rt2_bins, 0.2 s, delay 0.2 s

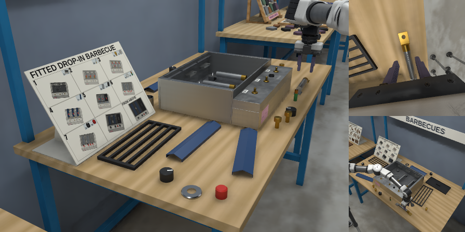R 502 -618 75, 0 0 -100, -100 -1 0, 43. Base. Camera 251 972 543, 46 -78 -42, -86 -50 -2

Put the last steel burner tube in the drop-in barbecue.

0 127 133 109 128 128 128 155 128 128 128
